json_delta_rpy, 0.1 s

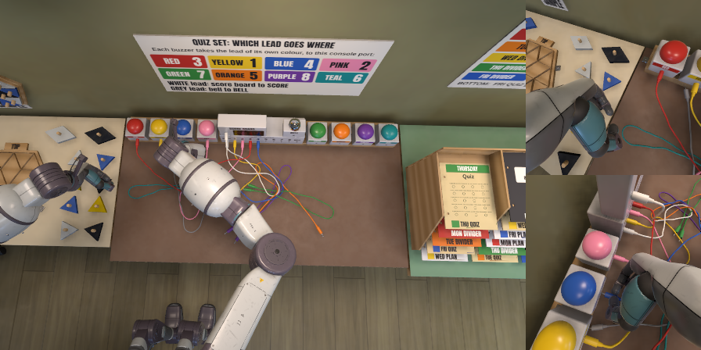R 828 -96 46, 31 54 -78, -1 -82 -57, 0, tips 25 42 133, 27 67 136, 9 56 79. L 675 151 86, -18 -54 -82, -55 -64 54, 10, tips 24 -36 133, 26 -80 135, 9 -54 93. Base. Camera 469 -406 1236, 22 0 -98, 3 -100 1

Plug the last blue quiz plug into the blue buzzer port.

{"right": {"index": {"index_x": 0.0, "index_y": -1.0, "index_z": 0.0}}}
